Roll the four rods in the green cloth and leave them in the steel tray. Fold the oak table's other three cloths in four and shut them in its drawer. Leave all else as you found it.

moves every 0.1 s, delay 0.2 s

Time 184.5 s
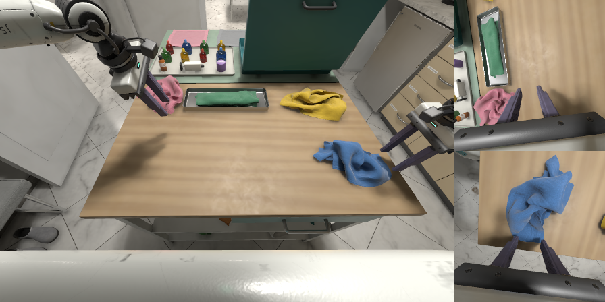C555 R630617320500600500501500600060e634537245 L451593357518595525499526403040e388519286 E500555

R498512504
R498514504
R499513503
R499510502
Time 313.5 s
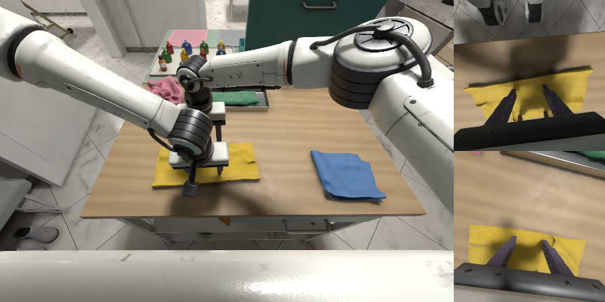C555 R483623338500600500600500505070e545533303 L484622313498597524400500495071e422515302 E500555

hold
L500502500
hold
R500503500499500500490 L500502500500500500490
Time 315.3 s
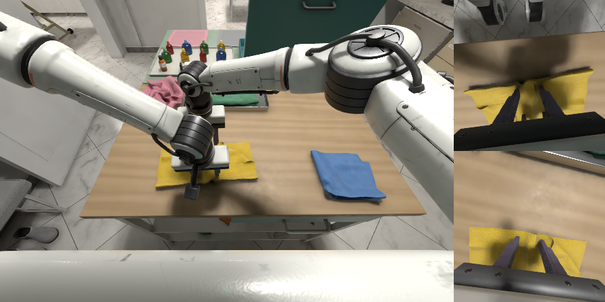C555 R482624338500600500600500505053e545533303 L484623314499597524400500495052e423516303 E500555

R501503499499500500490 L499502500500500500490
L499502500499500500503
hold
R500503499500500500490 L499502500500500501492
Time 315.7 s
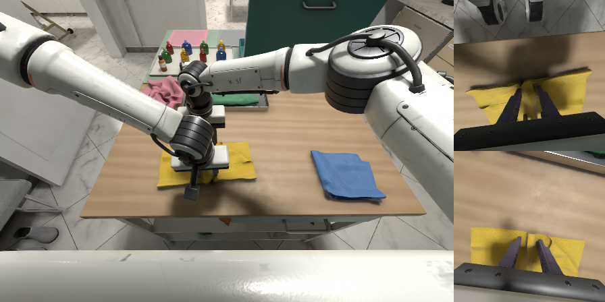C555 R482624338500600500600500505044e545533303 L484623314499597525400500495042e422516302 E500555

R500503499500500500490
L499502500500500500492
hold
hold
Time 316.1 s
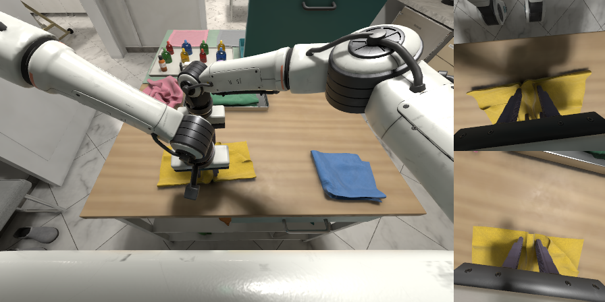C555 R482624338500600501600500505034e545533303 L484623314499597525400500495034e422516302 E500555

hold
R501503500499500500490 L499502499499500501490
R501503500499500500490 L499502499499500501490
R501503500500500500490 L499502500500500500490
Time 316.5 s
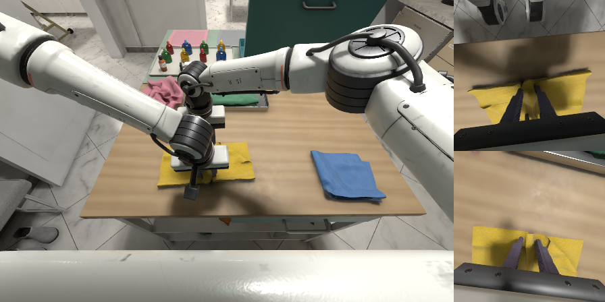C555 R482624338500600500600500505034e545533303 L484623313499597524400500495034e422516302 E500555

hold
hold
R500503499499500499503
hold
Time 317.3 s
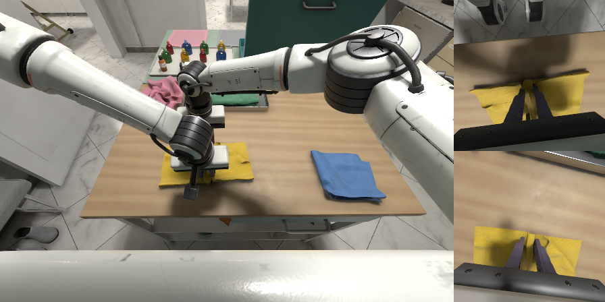C555 R482624338500600500600500505027e545533303 L484624314499597525400501495024e423516302 E500555

hold
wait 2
R501503500500499500490 L499502500499500501490
hold
R501503500499500500500 L500502500500500500500
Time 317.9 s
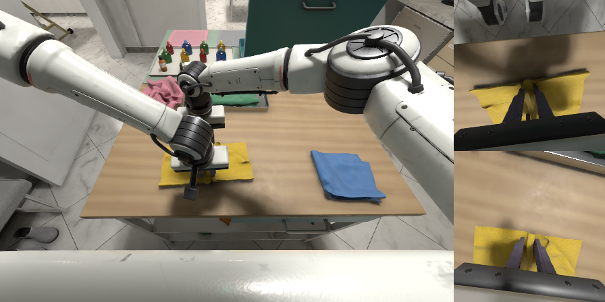C555 R482624338500600500600500505027e545533303 L484624314499597525400500495027e423515302 E500555

hold
R501503499500500500497 L499502500500500500497
hold
hold
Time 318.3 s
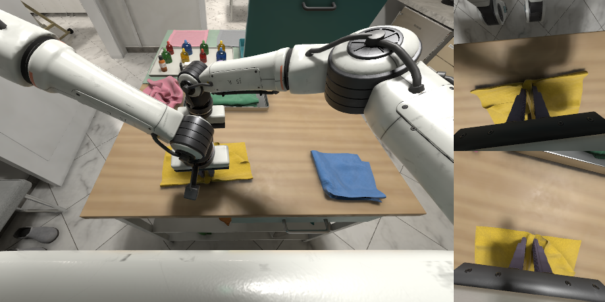C555 R482624338500600500600500505016e545533304 L484624314499597525400500495015e423515302 E500555

R501503500499500499500
R501503500499500499492 L499502500499500500492
R501503500499500499492 L499502500499500500492
R501503500500500500493 L499502500500500501495
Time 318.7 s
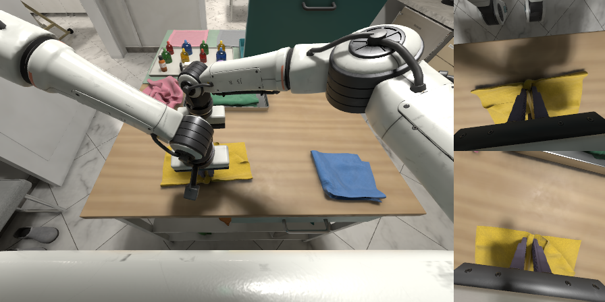C555 R482624338500600500600500505013e545533303 L484624314499597524400500495010e423515302 E500555

R501503500500500500493 L499502500500500501495
R501500500500500500494 L499499499
R501493500 L499492499
R501484500 L499484499
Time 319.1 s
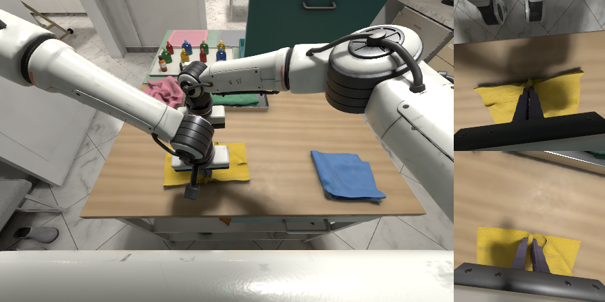C555 R482624338499600500600500505013e545533303 L484623314499597525400500495004e423515302 E500555

R500478500 L500478499500500500490
R500476500 L500477500
R501477500499500499500 L500477501
R501479500 L500479501
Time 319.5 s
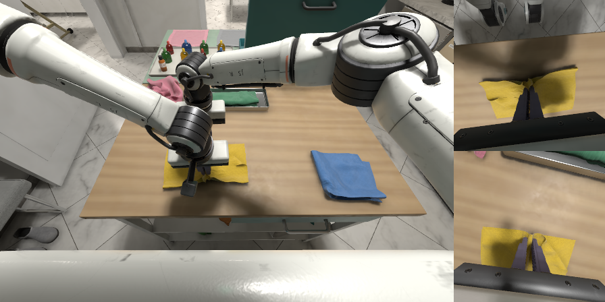C555 R482617338500600501600500505013e547528303 L484616313499597524400500495004e421510300 E500555

R500482500 L500482500
R500488500 L500489500
hold
hold
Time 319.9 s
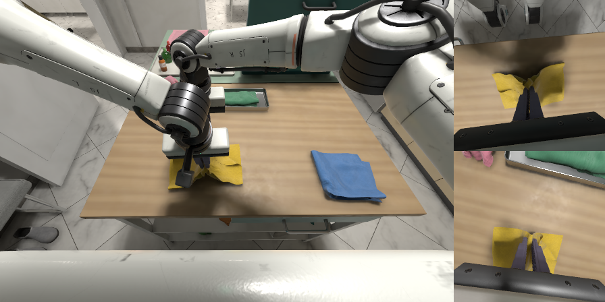C555 R483608338500600500600500505013e547524303 L484607313499597524400500495004e418506298 E500555

R500500500 L500500500
hold
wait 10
R502489499 L502489499500500498500
R504477499500500499500 L504477499500501497500
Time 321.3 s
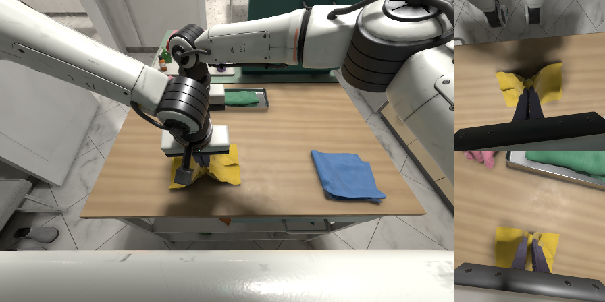C555 R483607338500600500600500505013e547524303 L484607313499597524400500495004e418506298 E500555

R506467499500500498500 L506468498500501496500e490484488
R508464498500500498500 L507464498500501496500
R509463497500500498500 L508462498500501495500
R509465498500500497500 L509465498500501495500
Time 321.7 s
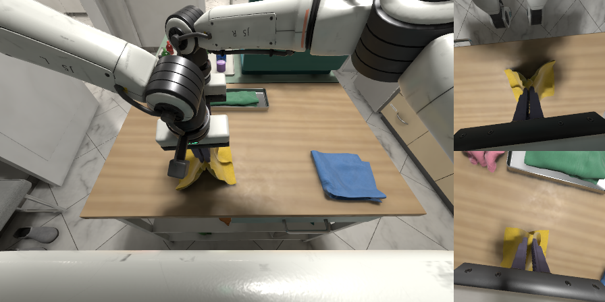C555 R485596337502600500600498505013e549517302 L486596313504597524400505496004e414500293 E500555

R510472498499500497500 L510473498500502494500
R512481498499500497500 L511481498500502494500
R516490497500500497500 L515489497499502493500
R521496496500500496500 L520495497500502493500
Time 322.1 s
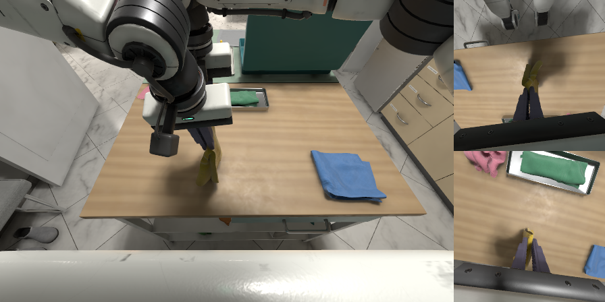C555 R489582336506600500600494505013e551510300 L490582312512596524401513498004e409497290 E500555

R528498496500500496500e518490497 L527498496500502492500e507501504
R534498496500501496500 L533498495500503490500e510503506
R540498495500501496500 L540498495500504489500e513505509
R544499494500501495500 L544499495500504489500e517505510
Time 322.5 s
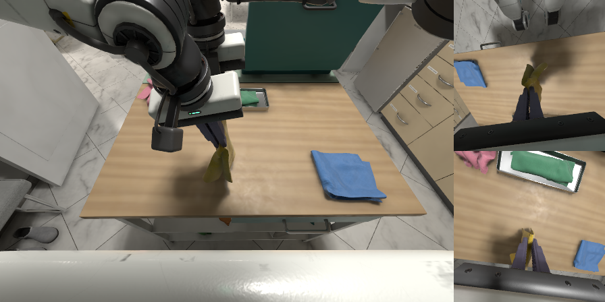C555 R500580334511599500599489505013e560506298 L500579310524594523403524501003e412498291 E500555

R548499494499501495500 L548499494500503488500
R551498493499501494500 L550498493500504488500
R553498493500501494500 L552498493500504488500
R553499494500501495500 L553499493500504487500
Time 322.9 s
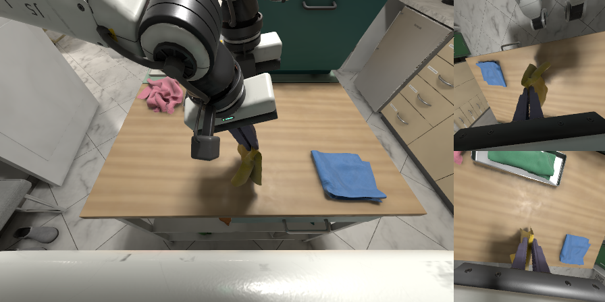C555 R520580331518598500598482503013e575503295 L520579307541589521409540506003e421501296 E500555

R553499494500501495500 L553499493500504487500e528510509
R553499494500502495500 L552499494500504488500
R550499493500502495500 L549499494501503489500
R547499494500501495500 L547498494501503489500
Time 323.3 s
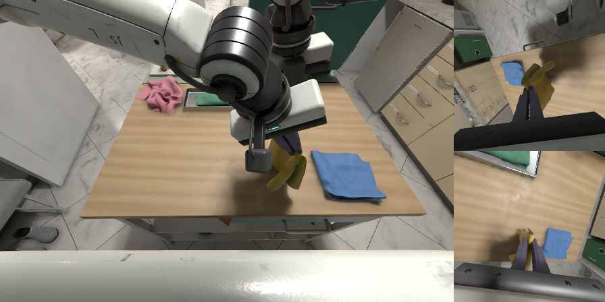C555 R543579328525597500597475502013e592502288 L543578303557580517418556511003e434506300 E500555

R543499495500501495500e524499484 L543498495500503490500
R538499496500501496500e521499484 L538499496500502491500
R531499496500501497500 L531499496500502492500
R525500497500500497500 L524499497500502494500
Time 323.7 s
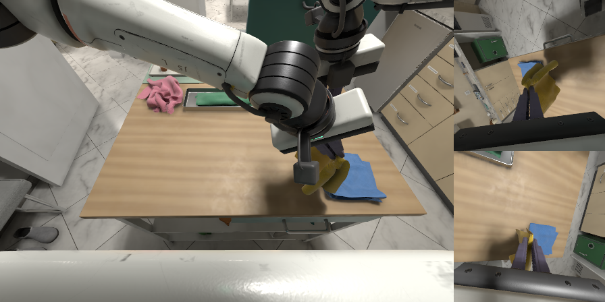C555 R564579325531595500595469500013e603502281 L563578301569571514428567514003e446512302 E500555

R514500499 L513499499501501496500
hold
hold
hold
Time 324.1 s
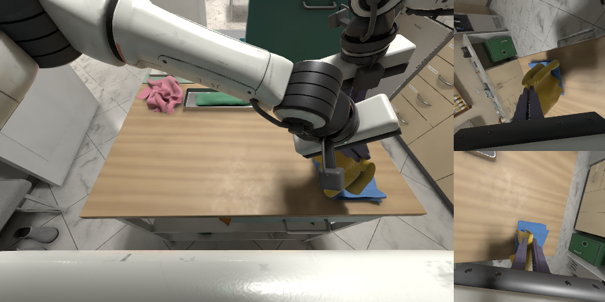C555 R572579324534594500594466500013e607503278 L572578299574565513433573516003e450516303 E500555

R500500500
hold
hold
hold
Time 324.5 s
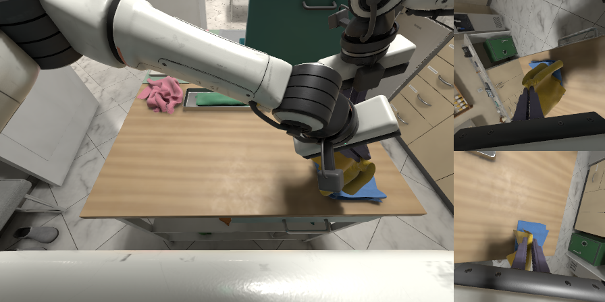C555 R572579324534594500594466499013e607503278 L572578299574565513433573516003e450516303 E500555

hold
hold
hold
hold
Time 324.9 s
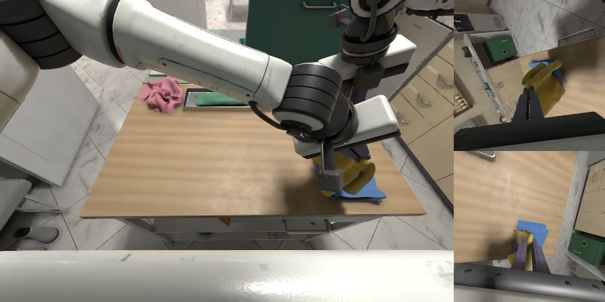C555 R572579324534594500594466499013e607503278 L572578299574565513433573516003e450516303 E500555

hold
hold
hold
hold
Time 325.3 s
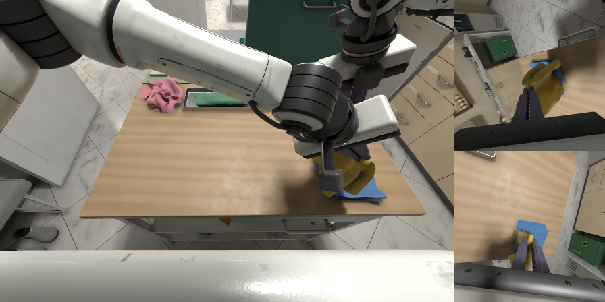C555 R572579324534594500594466499013e607503278 L572578299574565513433573516003e450516303 E500555

hold
hold
hold
hold
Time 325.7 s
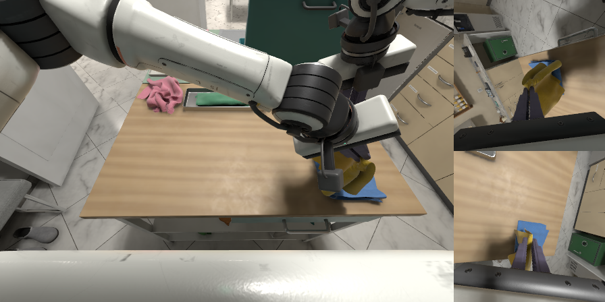C555 R572579324534594500594466499013e607503278 L572578299574565513433573516003e450516303 E500555

hold
hold
R495507500500500499500 L495508500
R490514500 L490516500
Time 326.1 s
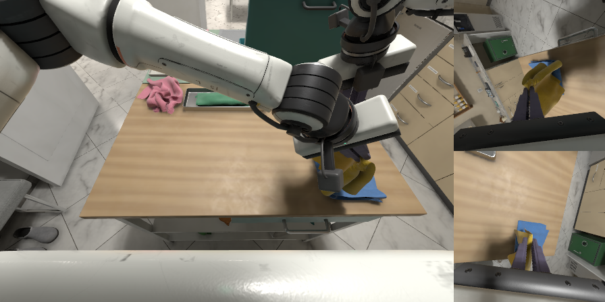C555 R572579324534594500594466499013e607503278 L572578299574565513433573516003e450516303 E500555

R486519500500500498500 L486520500
R484519500500500497500 L484520499
R481518500500500497500 L481519500
R477516500500500498500 L478517500499500501500e482507502
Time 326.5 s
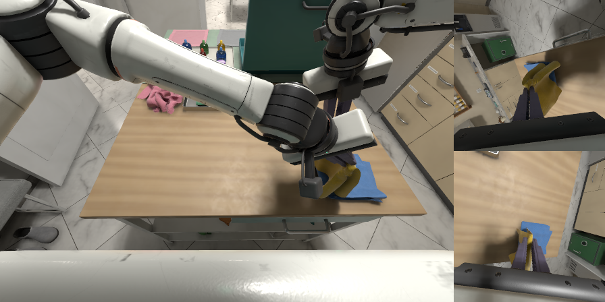C555 R567586324538593499593462500013e601505284 L566586299575565513433573516003e445521305 E500555

R474515500501500498500 L475515500499500502500e481504501
R473514499501500498500 L473514500500500502500e480504500
R473514500500500497500 L473515500500499502500e478506500
R474515500500500497500 L474516499500499502500e481506499
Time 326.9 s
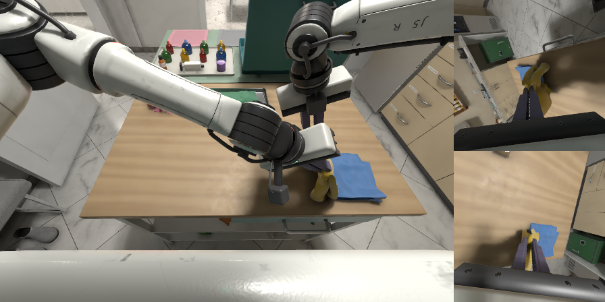C555 R556593324541591500591459499013e591507291 L556593300573567513432572516003e436525306 E500555

R476517500500500497500 L476516500500500502500e481507499
R478518500500500497500 L478518500500500502500e482509499
R479519500500500497500 L479519500500500502500
R480519500500500496500 L480519500500499503500
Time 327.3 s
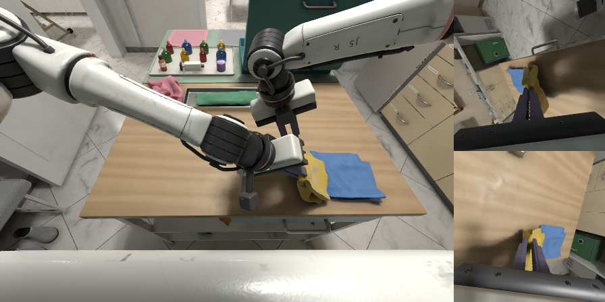C555 R545600325546589499589454499013e577511298 L545600300571569514430570515003e427528305 E500555

R481518500501500496500 L481518499500499503500
R481517500501500497500 L481518499500500503500
R481516500500499498500 L481517500500500502500
R482516500500499498500 L482516500500499502500
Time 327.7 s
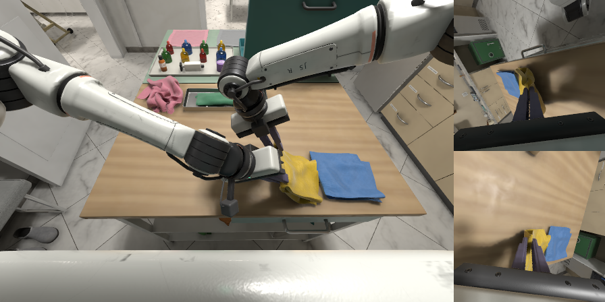C555 R536609325551586499586449499013e565517302 L536608300568571515427567515003e421533305 E500555

R482515500500500497500 L482515500500499503500
R482514500 L482514500500500503500
R483513499501500498500 L482514500500500503500
R484512500501500498500 L484513500
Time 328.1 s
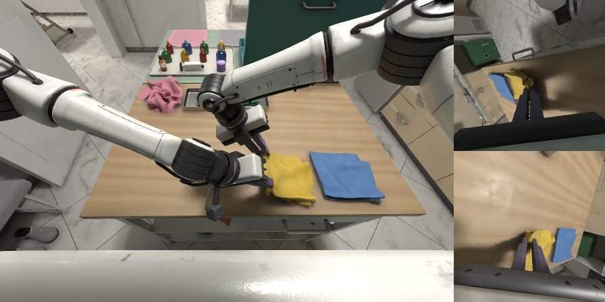C555 R528615325555584499584445499013e554524303 L528615300566574515425564515003e416536303 E500555

R486510500500500498500 L487510500500499502500
R489508500 L490508500500499502500
R494504500 L494505500
hold
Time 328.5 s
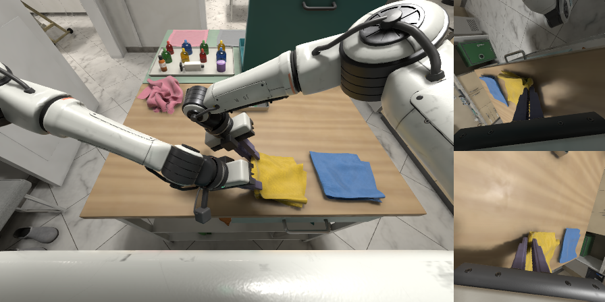C555 R522620325557582499582443499013e546529303 L522620300563576516423562514003e412538302 E500555

hold
hold
hold
R500500500500500499510 L500500500500500500510
R500500500500500499509
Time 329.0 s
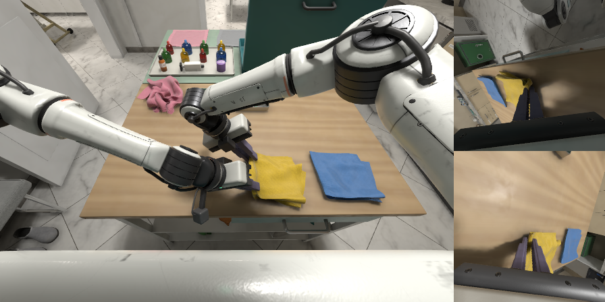C555 R521620325557582499582443499013e545529303 L521620300563576516422562514003e411538302 E500555

hold
hold
L500499500
R497496500 L497496500e498492500
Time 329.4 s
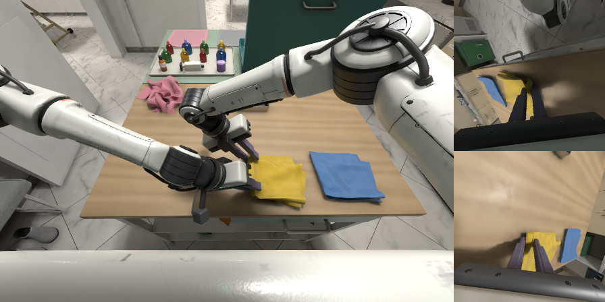C555 R521620325558582499582442499022e545529303 L521620300563576516422562514013e411538302 E500555

R492491500500500500503 L493492500500500500504
R489487500 L490489500
R488485500500500500504 L489487500
R490485500 L487486500
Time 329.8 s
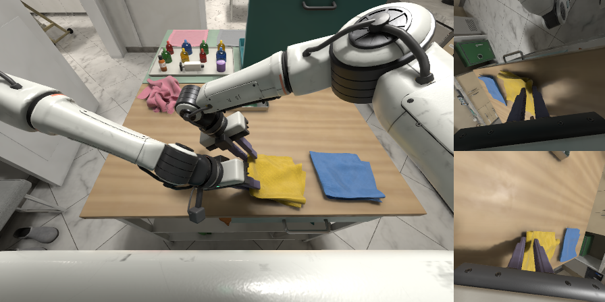C555 R519617325558582499582442499025e543528302 L518617300563576516422562514017e409534301 E500555

R493486500500499501503 L485486500500500500506
R497488501499498503500 L482486501498498501500
R503489501497496505500 L479487503497496502504
R507489503495493508500 L475487506496493503500
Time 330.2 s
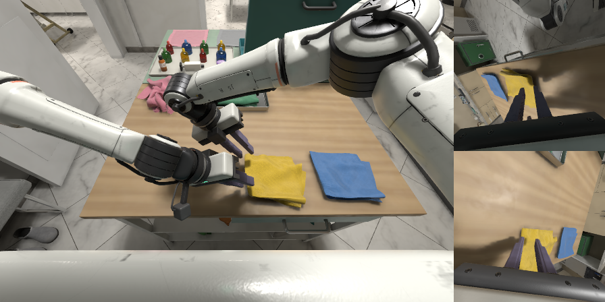C555 R515610325556583500583444501029e543524302 L512611300563576516422561512023e402526297 E500555

R508490503494490511505 L472488509494490503503e485473484
R509491503494489513500e538484500 L473488510494489503500
R510492503494488513500e539489499 L474489509494488504500
R510492504495488513500e540494498 L474491509494488504500e486489485
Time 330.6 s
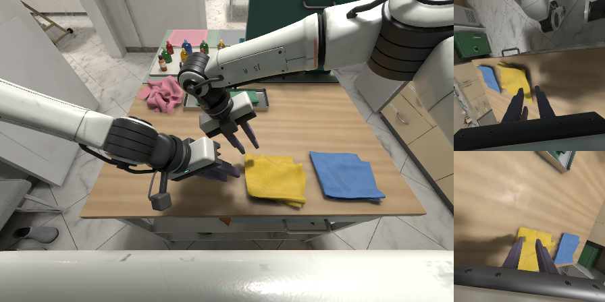C555 R519606326542591500589459517034e557518302 L500605304557580518419559497030e395515290 E500555

R509493504496488513504 L475491510494488504506e482497485
R509493504496488513500 L475491510495488504500
R510494503497488512500 L476491510495488503503
R509495503498488511500 L478492509496488503500
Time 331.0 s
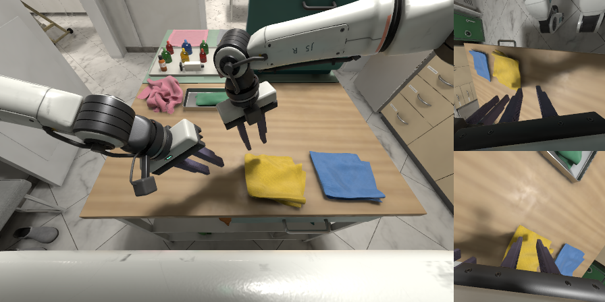C555 R523602328523597500591479536038e575516300 L489601308549585521418553476036e388512284 E500555

R507495503498490510500 L481494507497490503500
R504497501499495506500 L489496504498494502500
R502499500499499502503
hold
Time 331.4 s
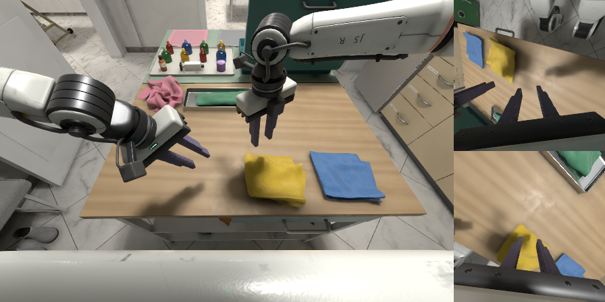C555 R526600329509600500587492549038e587517297 L481598311542588523421548462039e385510279 E500555

R500501501500500499500
hold
R500500500
hold
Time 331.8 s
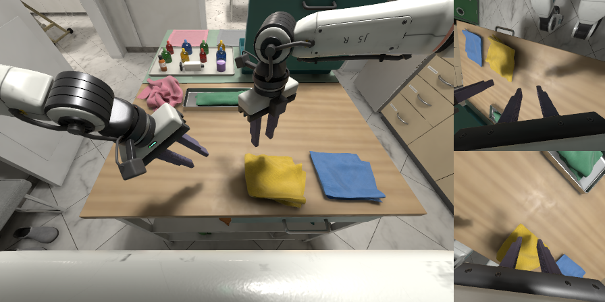C555 R526601329509600500587492549041e586517297 L481598311542588523421548462039e385510279 E500555

hold
L495501507500496500500
L490502515499492501500
L486502520499490501500
L484502523500488501500e497510500
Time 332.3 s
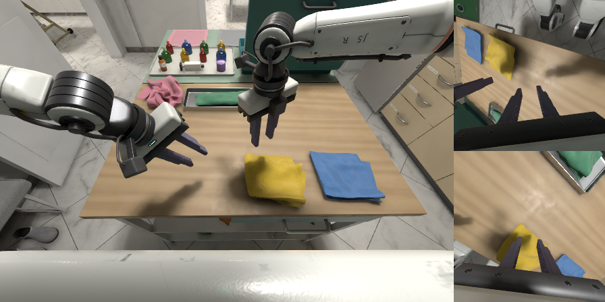C555 R526600329509600500587492549041e586517297 L479598315540588525423547457039e385510279 E500555

L483503525500487502500
L481503528500485502500
L480503530500484501500
L479504530501483500500
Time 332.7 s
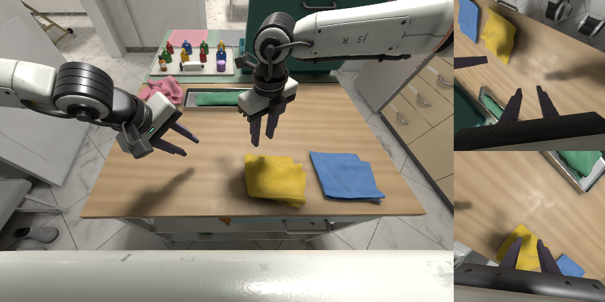C555 R526601329509600500587492549041e586517297 L471599326532589532432545442039e384513279 E500555

L478504531501482500500
L478503532502482500500
L478503533503482500500e504501505
L478503533503482500500e505501506
